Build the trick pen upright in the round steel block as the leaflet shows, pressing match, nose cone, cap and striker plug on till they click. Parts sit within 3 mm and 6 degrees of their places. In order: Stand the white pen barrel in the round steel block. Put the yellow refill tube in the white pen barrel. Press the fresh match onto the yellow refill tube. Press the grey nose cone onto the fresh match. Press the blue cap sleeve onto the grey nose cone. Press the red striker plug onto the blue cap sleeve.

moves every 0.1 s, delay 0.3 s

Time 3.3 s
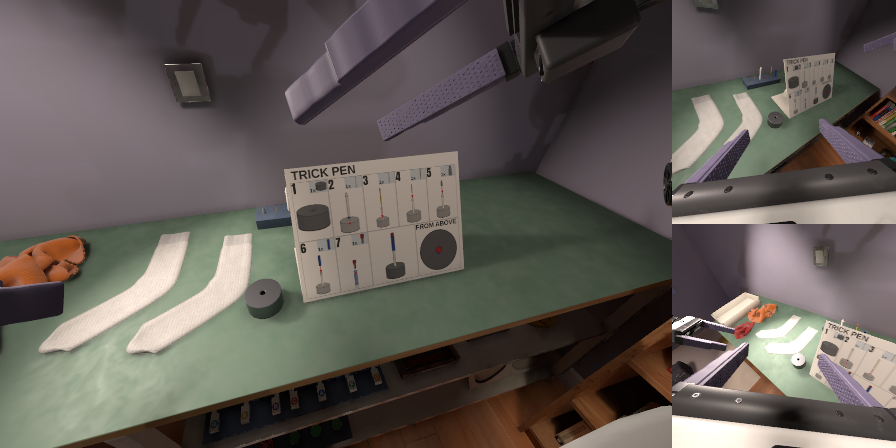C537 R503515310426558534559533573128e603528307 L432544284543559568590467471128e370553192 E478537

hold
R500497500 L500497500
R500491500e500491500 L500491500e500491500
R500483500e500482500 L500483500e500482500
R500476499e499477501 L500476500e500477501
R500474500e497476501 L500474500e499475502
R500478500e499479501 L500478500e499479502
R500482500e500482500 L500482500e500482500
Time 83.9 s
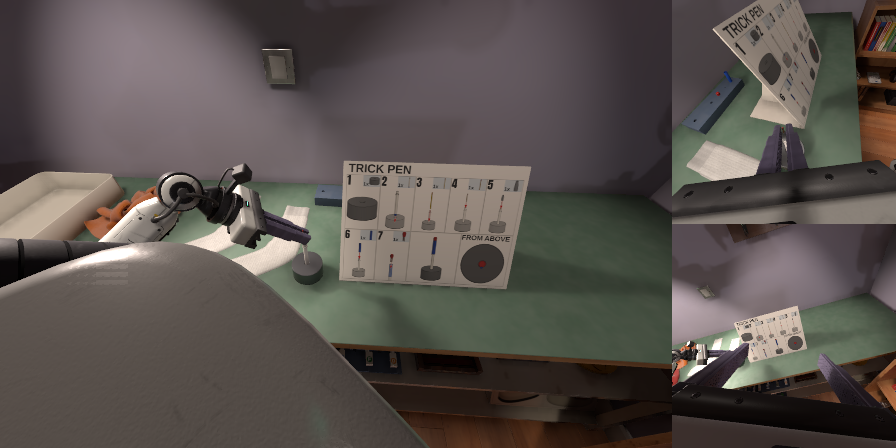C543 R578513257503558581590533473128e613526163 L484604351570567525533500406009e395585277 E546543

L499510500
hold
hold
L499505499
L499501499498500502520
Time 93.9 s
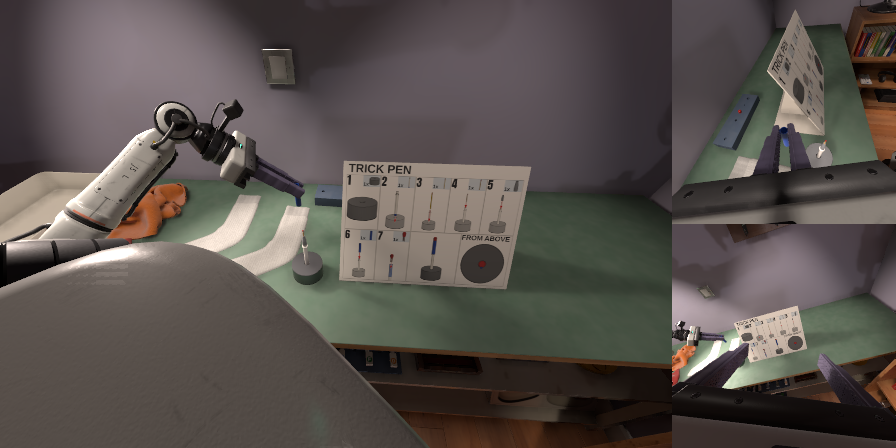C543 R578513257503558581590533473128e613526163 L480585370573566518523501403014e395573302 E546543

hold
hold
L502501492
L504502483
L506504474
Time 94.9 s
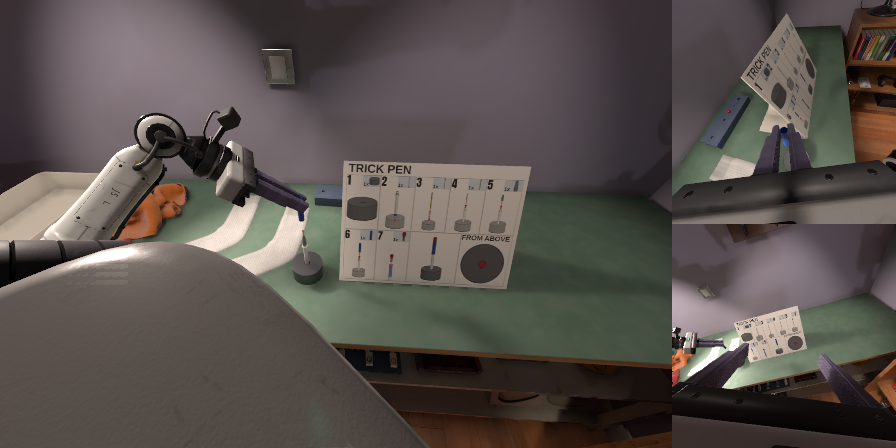C543 R578513257503558581590533473128e613526163 L484583354572566521527500404014e394578293 E546543

L500507500
L500507500
L500508500
L500509500
L500510500
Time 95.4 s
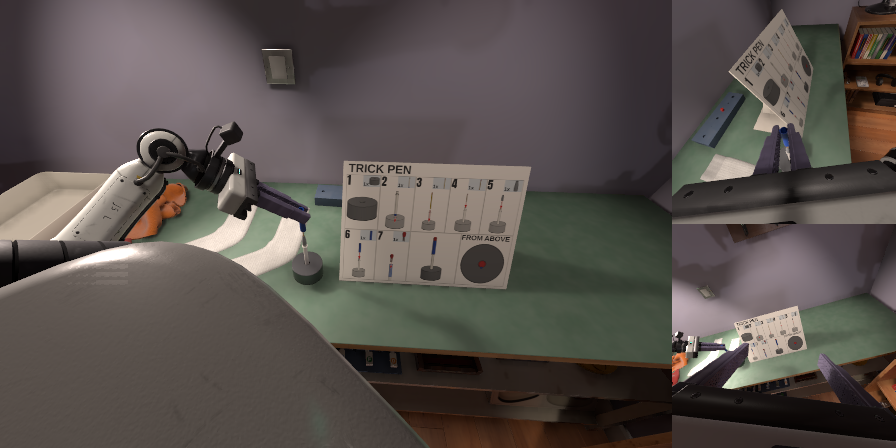C543 R578513257503558581590533473128e613526163 L484588351572566520527500404014e394580288 E546543

L499512500
L499513500
L500513500
L500512500
L500512500
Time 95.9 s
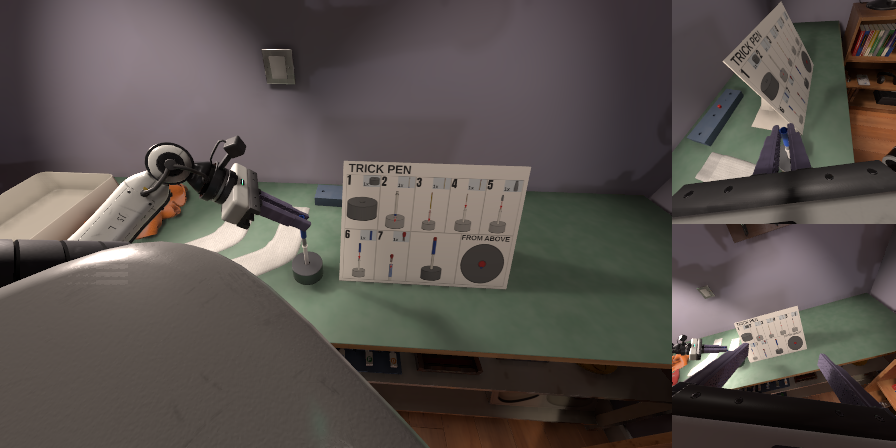C543 R578513257503558581590533473128e613526163 L484593351572566520527500404014e394582285 E546543

L500511500
L500509500
L500508500
L500508500
hold
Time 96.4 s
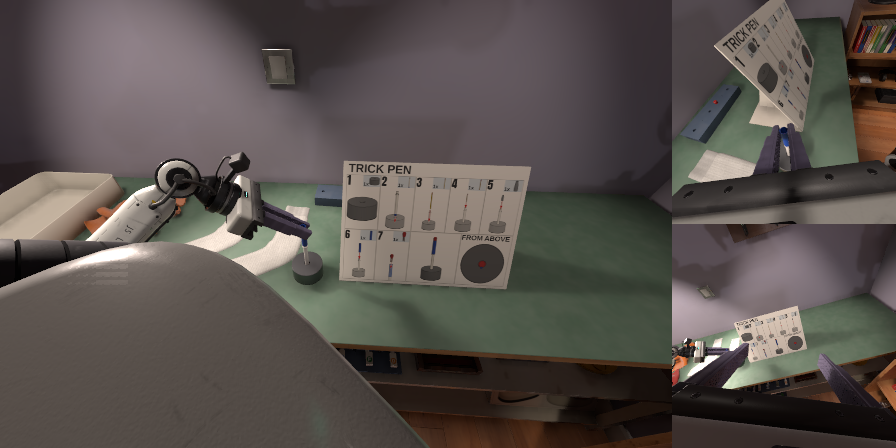C543 R578513257503558581590533473128e613526163 L484600351572566520527500404014e395584282 E546543

hold
L500508500
hold
L500507500
L500504500
L500501500499500501514
L500500500
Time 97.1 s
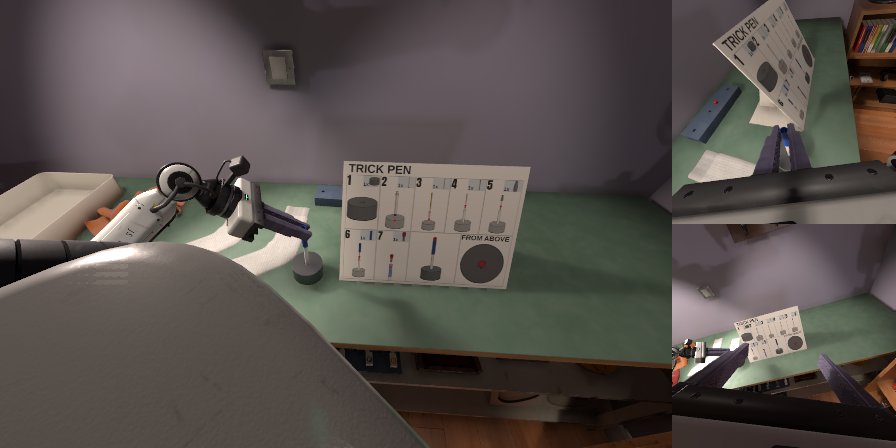C543 R578513257503558581590533473128e613526164 L484600352573565521527501404014e395584281 E546543

hold
hold
hold
hold
L494495498
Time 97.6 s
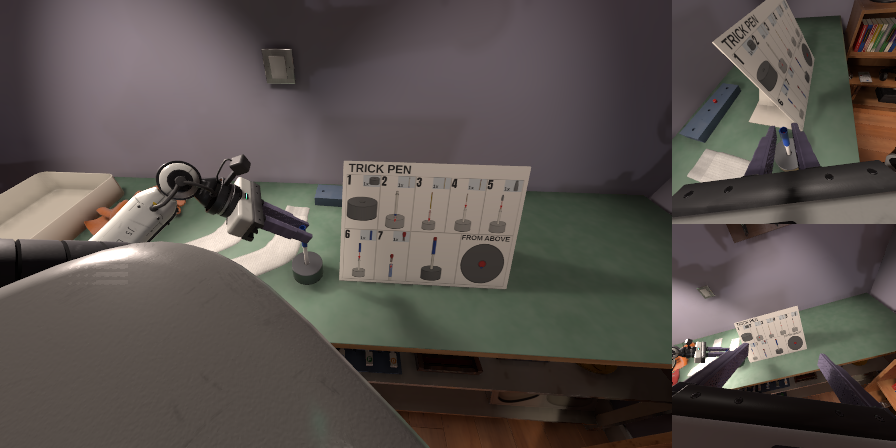C543 R578513257503558581590533473128e613526163 L484600351572566520527500404028e395584281 E546543

L487490496
L480486494
L478484496500501500500
L486484508500505500500e494489513
L498486523500509500500
L508494536500510500500
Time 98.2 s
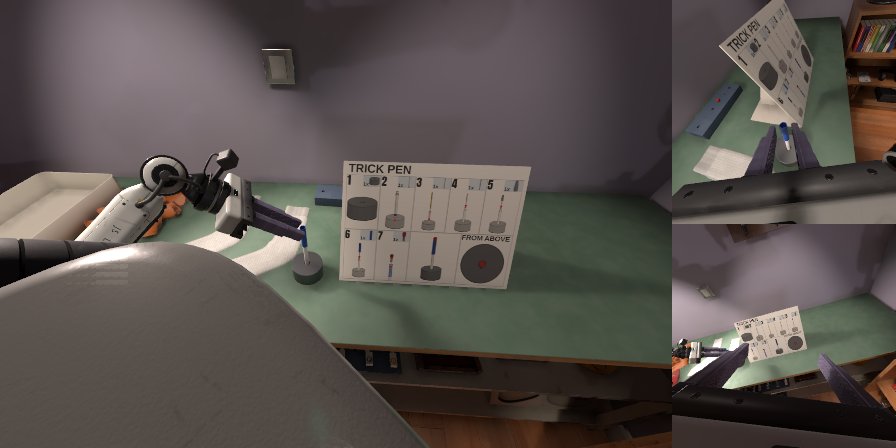C543 R578513257503558581590533473128e613526163 L479596350572566520527500404028e394583278 E546543

L513503543500509500500
L515512545500506500500
L517518544
L518522543501498500500
L519523542501496500500
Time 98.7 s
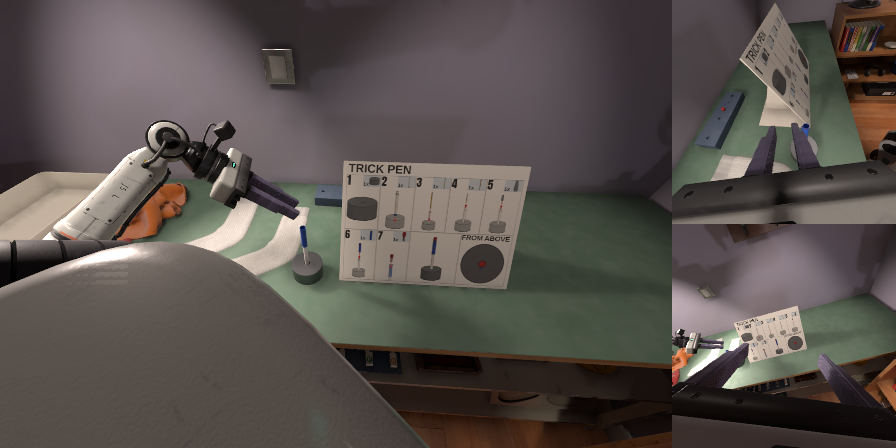C543 R578513257503558581590533473128e613526163 L478592363574566509513500401028e394575297 E546543

L520524541501495500500
L521524542501493500500
L522523543501491500500
L522522543501489500500
L524520543501487500500
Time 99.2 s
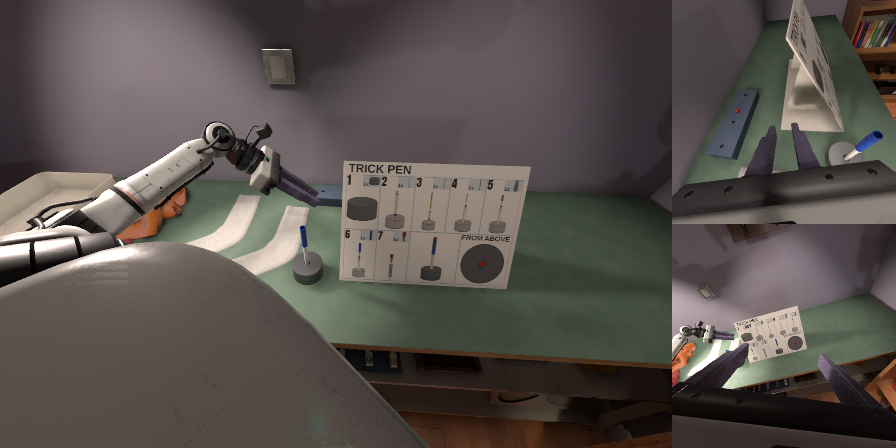C543 R578513257503558581590533473128e613526163 L489603387574566510514499401028e401567316 E546543

L525518542501487500500
L524514539501487501500
L523511533500488501500
L518506525500490500500
L513504517501493500500
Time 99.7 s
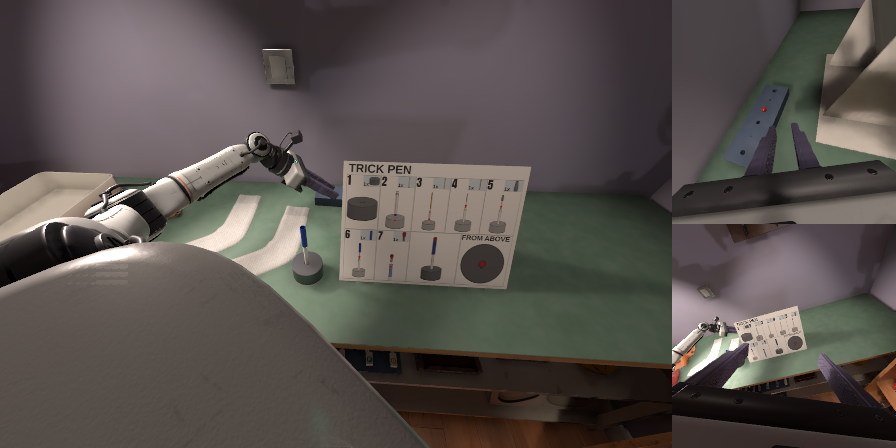C543 R578513257503558581590533473128e613526163 L501614410571566524532500405028e416569328 E546543

L507502508
L504501502
hold
hold
L507503503
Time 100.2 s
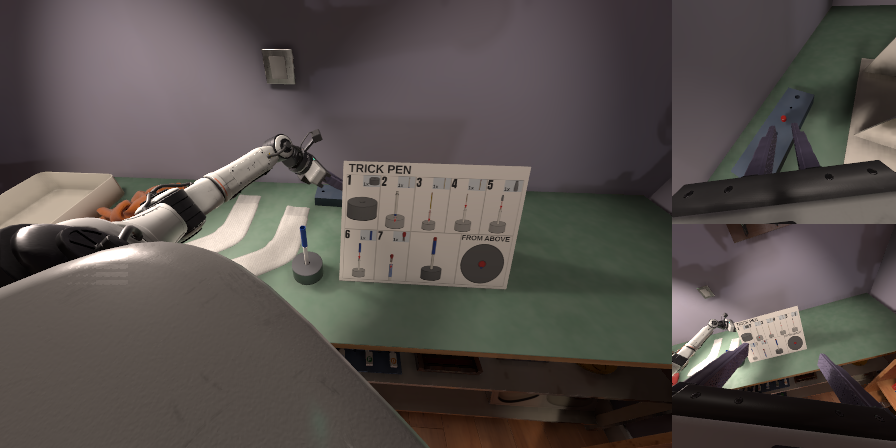C543 R578513257503558581590533473128e613526163 L508618422566567534546500411028e428572333 E546543

L514506507
L518509509
L519510510
L517510508
L513510507
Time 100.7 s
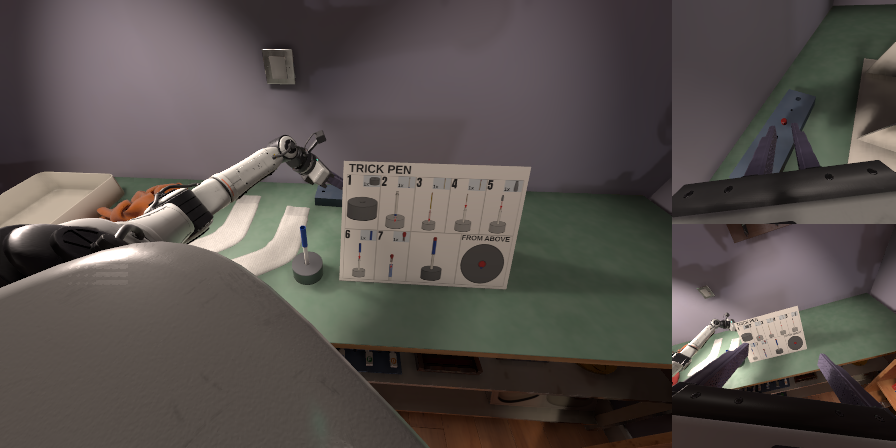C543 R578513257503558581590533473128e613526163 L512619424566567534546500411028e432573334 E546543

L510509506
L509508505
L505505503
hold
hold
